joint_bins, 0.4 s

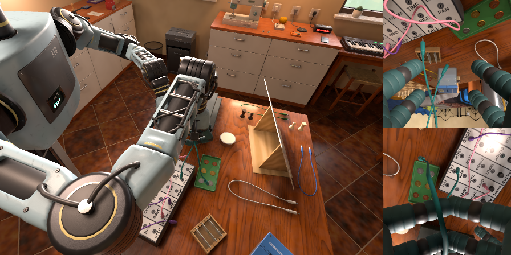R joints 86 33 -80 99 88 -99 -110, 467 -98 1077, 0 0 -100, -100 7 0, 0, tips 19 -3 107, 19 6 110, -19 5 108, -19 -4 108. L joints 43 46 -60 126 -126 64 101, 432 31 994, 33 -53 -78, 85 53 -1, 48, tips 19 32 131, 19 -32 131, -19 -32 131, -19 32 131. Torso joints 775. Base. Camera 411 -461 1520, 10 68 -72, 99 -9 5

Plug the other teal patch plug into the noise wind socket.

128 128 128 128 128 128 128 0 128 128 128 128 128 128 128 128 128 128 128 128 125 126 126 126 124 124 127 109 128 128 128 128 128 128 128 128 128 128 128 128 128 128 128 128
